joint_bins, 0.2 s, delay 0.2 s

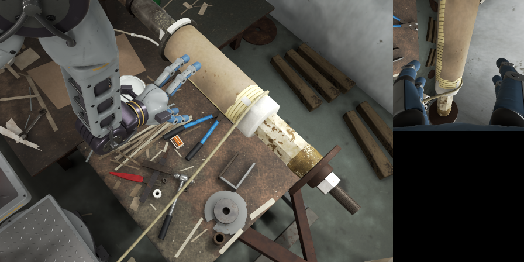R joints 27 46 141 -28 -73 -14, 679 -139 604, 92 3 -39, 38 20 90, 126, tips 18 -78 144, 18 78 145, -18 78 144, -18 -78 145. Torso joints 584. Camera 379 -470 1321, 31 29 -90, 75 -66 5

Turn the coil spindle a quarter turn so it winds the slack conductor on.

106 143 117 153 118 145 255 128 128 128 128 128 128 128 128 128 128 128 128 128
